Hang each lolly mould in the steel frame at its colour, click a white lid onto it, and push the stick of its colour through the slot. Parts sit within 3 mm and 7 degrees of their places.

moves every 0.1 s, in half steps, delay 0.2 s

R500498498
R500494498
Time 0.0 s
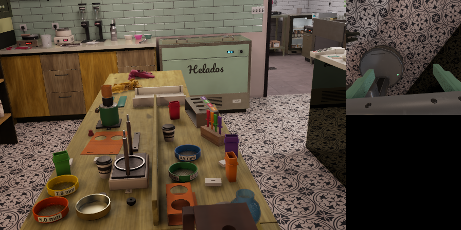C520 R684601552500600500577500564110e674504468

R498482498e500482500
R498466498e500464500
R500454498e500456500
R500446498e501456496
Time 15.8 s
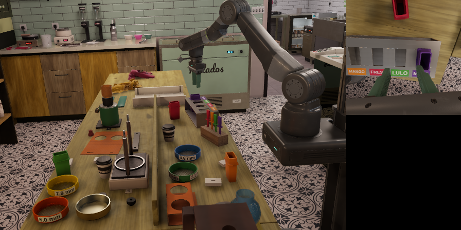C520 R526619691500600501466499594048e564515619

R515506391498476498500
R513504391498476498500
R513504391500474500500
R513504391500474500500
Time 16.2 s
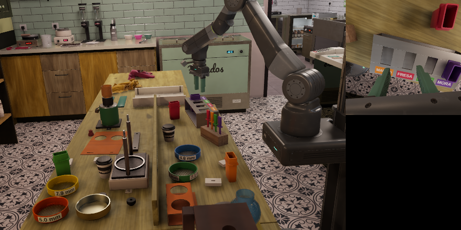C520 R529620668501600501448500586048e567503605

R512506393498474500500
R512506393498474500500
R513506391500476500500
R513504391500476500500
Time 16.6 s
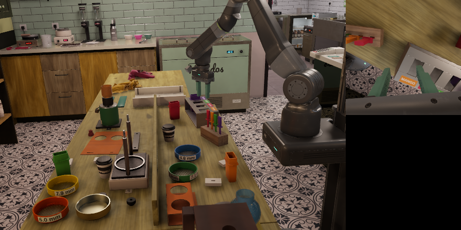C520 R532621641500600501431500572048e569495592

R513504391498474500500
R512506393498474500500
R512506393498476500500
R513506391500476500500
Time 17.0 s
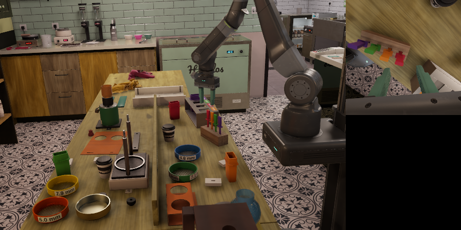C520 R534623618500600501418500557048e572490580

R513506391500474500500
R515506391498474500500
R512506393498476502500
R512506393498476502500
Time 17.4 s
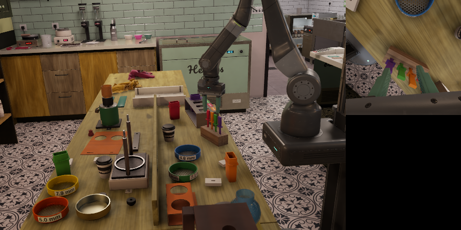C520 R537625594501600501409500541048e574486568

R513506391498474500500
R513506391500474500500
R510506392500476500500
R512506393498476500500
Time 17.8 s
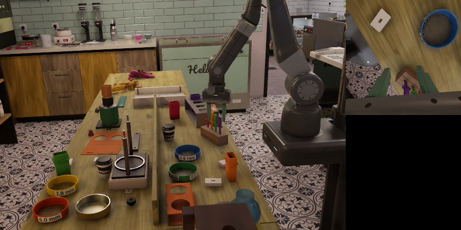C520 R540626570500600501403500522048e577484555

R510506392498474500500
R511506390498474500500
R511506390498476500500
R512508393498478500500
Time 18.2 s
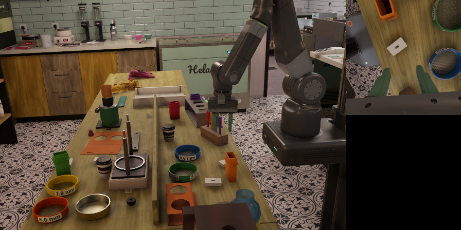C520 R542627550500600501400500505048e579484543

R509508400498482500500
R508506410498488500500
R504506436498494500500
R503506462
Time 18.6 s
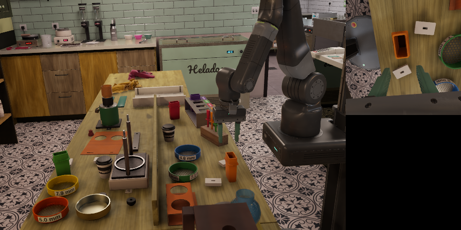C520 R544629528500600501400500491048e581485532

R500504482
R501500494498500500500
hold
hold
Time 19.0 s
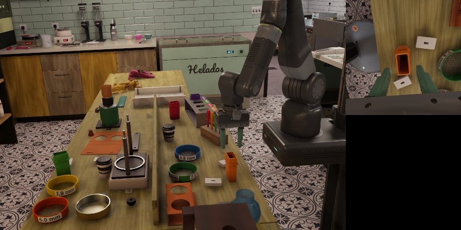C520 R545630523500600501400500490048e581486528

hold
hold
R499500504
R497500504
hold
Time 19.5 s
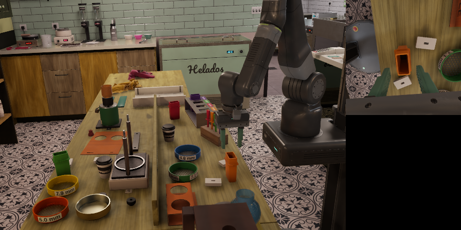C520 R544630523500600500400500490048e581486529

hold
hold
R502510500
R504524501
R504536501
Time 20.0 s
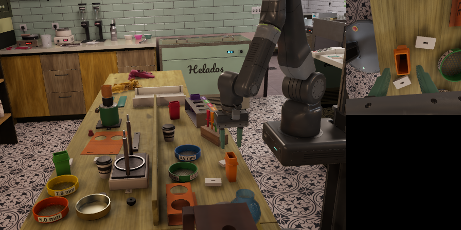C520 R544631523500600500400500490048e580487528

R502542500
R502538500
R502528502
R502514502
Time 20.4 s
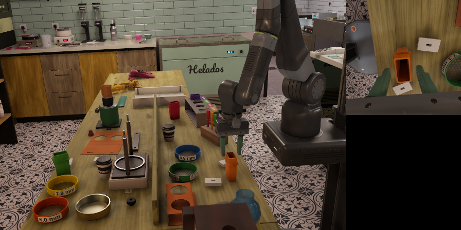C520 R545639523500600501400500490048e572492522

R502504502
hold
R502500502500500500476
hold
hold
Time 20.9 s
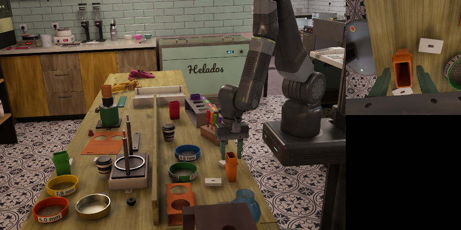C520 R545641523500600500400500490048e570493521

R500498500
hold
hold
R502496502
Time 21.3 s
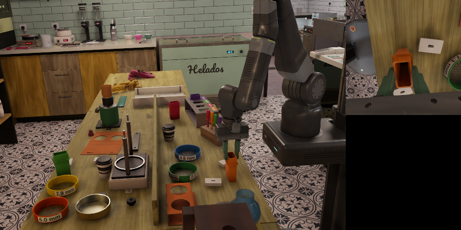C520 R545641523500600501400500490029e570494521

R502486502
R502468502
R501440504498504500500
R501416508498510500500
R501402520500518500500
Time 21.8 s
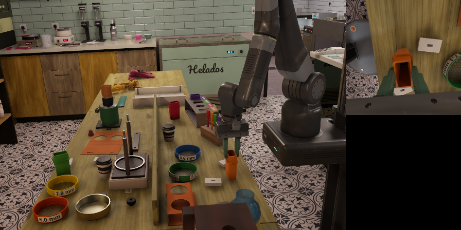C520 R545636523500600500400500491029e577488526

R499400536502526500500
R494416560500530500500
R493438582500530500500
R493462600500530500500
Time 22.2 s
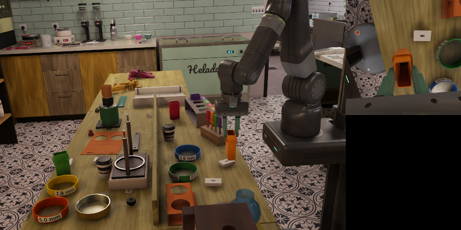C520 R544614531500600500400500509029e596479543

R491480610502530500500
R489490614502530500500
R489490614502530500500
R491490614502530500500
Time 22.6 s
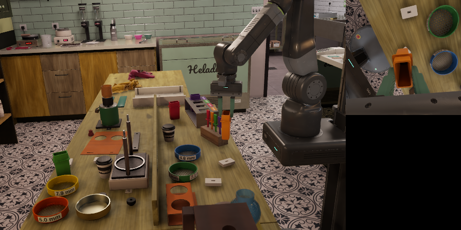C520 R543608551500600499404500529029e601478551

R491490614502530500500
R491490614502530498500
R491490614502530498500
R489490614502530500500
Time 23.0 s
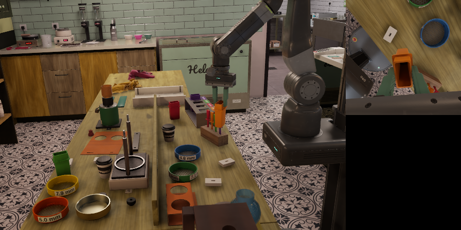C520 R540605578500600499415501553029e599478556

R489490614502532500500
R491490614502532500500
R491490612502530498500
R491490612502530498500
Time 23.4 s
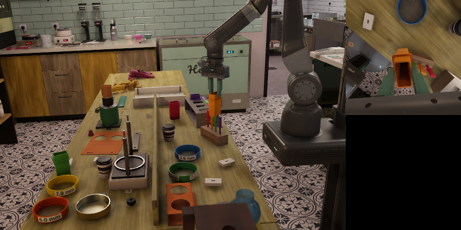C520 R538602603500600499430500571029e593480564

R489490614502530500500
R491490614502530500500
R491490612502530500500
R491494612502530500500
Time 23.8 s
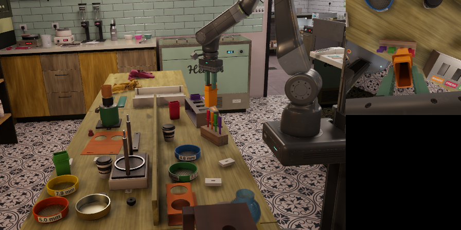C520 R536600624500600499445500584029e586483575

R491500610500530500500
R492518604500530500500
R493538596502530500500
R495560570502524500500
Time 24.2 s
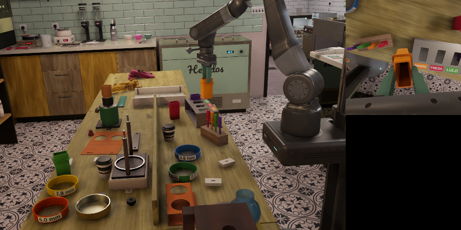C520 R534600649500600499466501594029e578490590

R496572542502518500500
R500560518502510500500
R501538506
R502516498
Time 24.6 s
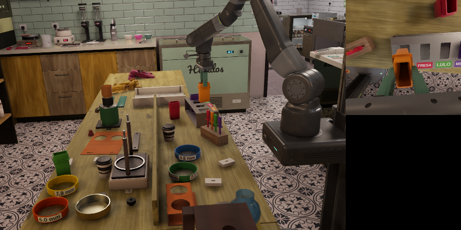C520 R533613663500600500482500598029e571498601

hold
hold
hold
hold
